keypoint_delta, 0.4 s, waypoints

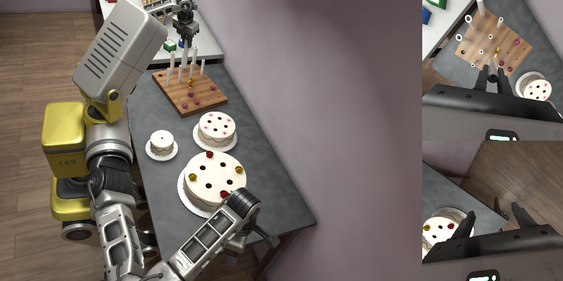R 182 793 330, 13 99 -5, -36 0 -93, 80. L -2 766 1254, 12 98 17, 80 0 -60, 20. Base. Camera 1062, 11 74 66, 99 -14 0

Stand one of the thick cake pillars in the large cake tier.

R500500500 L594485393499500486525501490 B500500500
